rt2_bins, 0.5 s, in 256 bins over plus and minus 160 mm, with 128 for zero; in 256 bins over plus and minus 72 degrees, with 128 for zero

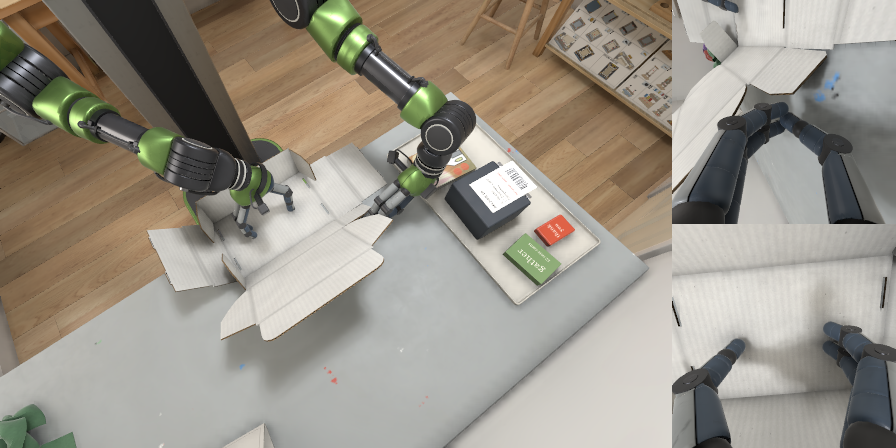R 440 5 801, 24 -3 -97, -2 -100 3, 86, tips 0 -53 146, 12 50 147, -12 51 147. L 597 192 826, 1 -83 -55, 7 55 -83, 0, tips 0 4 144, 12 -4 146, -12 -5 146. Base. Camera 799 -14 1497, -34 17 -92, 58 81 -6

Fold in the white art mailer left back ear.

0 128 128 128 128 128 128 120 128 138 127 128 123 128 128 122 128 65 99 134 131 124 128 254 128 128 128 128 128 128 128 128 128 128 128 128
